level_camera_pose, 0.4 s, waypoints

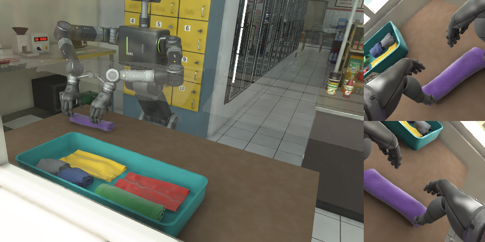R -510 583 1451, 17 97 18, -25 21 -94, 83, tips 15 -3 124, 21 96 126, 4 96 125, -13 97 121, -27 93 108. L -370 582 1394, 1 97 24, 50 -21 84, 83, tips 15 2 124, 21 -96 126, 4 -96 125, -12 -97 121, -27 -93 108. Base. Camera 1463, 3 38 92, 100 -9 0
R373646613517597518475521406083t500500500i500500500m500500500r500500500l500500500 L407645598501597524550479584083t500500500i500500500m500500500r500500500l500500500 B500500500

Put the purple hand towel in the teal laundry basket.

R375645619505599490474491404084t500499499l499503498 L410644605489599497551509585084l499497498
